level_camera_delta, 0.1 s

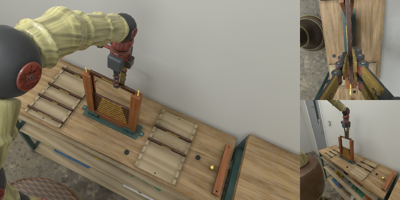R -36 768 581, -5 100 2, 42 0 91, 10. Base. Camera 1103, 10 83 55, 99 -12 0

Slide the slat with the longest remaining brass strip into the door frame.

R501505500499500497490 B500500500
